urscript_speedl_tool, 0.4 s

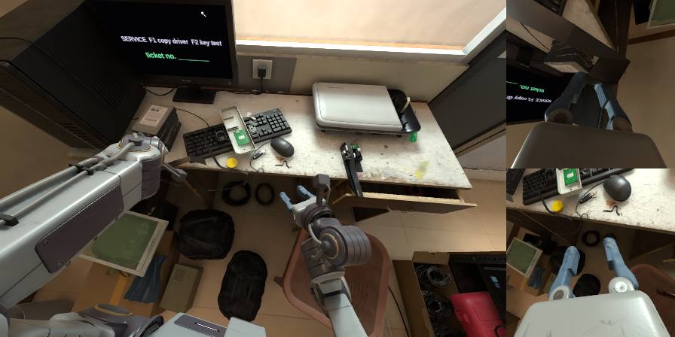R 107 432 145, -28 64 72, 93 0 36, 36. L -278 391 253, -44 74 50, -75 0 -66, 14. Base. Camera 1327, 0 89 46, 100 0 0

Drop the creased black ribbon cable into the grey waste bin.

speedl(in_tool([0.000, 0.000, 0.000, 0.00, 0.00, 0.00]), a=5) # right
rq_move(127) # right
speedl(in_tool([0.000, 0.000, 0.000, 0.00, 0.00, 0.00]), a=5) # left
rq_move(255) # left
set_base([-0.136, 0.296, 0.209])
